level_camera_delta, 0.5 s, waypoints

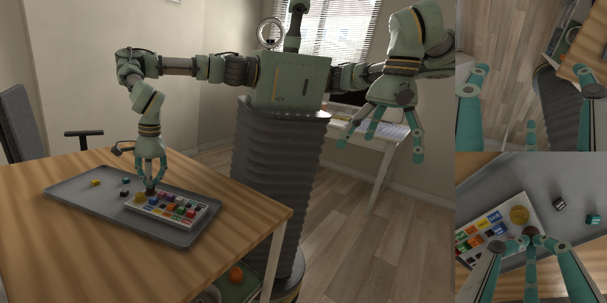R -196 359 633, 0 100 0, -18 0 98, 7, tips 0 -11 147, 9 5 147, -11 6 147. L 346 144 507, 0 100 0, -99 0 -15, 142, tips 0 82 147, 71 -41 147, -71 -41 147. Base. Camera 419, 3 35 93, 100 -10 0

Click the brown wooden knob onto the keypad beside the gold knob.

R501518501500500500493t500512496i486492494m514492494 L501500501 B500500500
